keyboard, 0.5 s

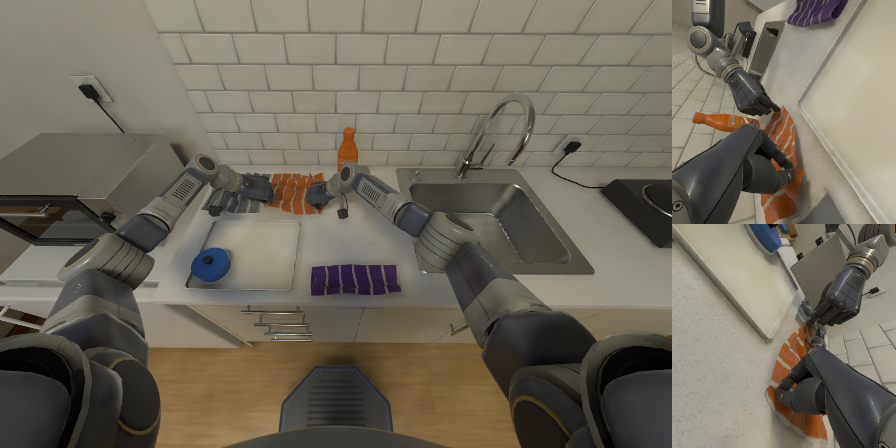R -61 608 557, 0 94 34, -100 -2 5, 0, tips 10 44 125, 18 49 125, 6 45 63, -10 42 56, -22 41 52. L -244 573 555, 0 90 43, -100 0 1, 0, tips 15 -38 126, 17 -52 126, 6 -45 64, -10 -42 57, -22 -42 51. Base. Head 0 52. Camera 1540, 0 79 62, 100 0 0

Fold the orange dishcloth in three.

R> r21 w1 thumb 0 1 0 index 1 0 0
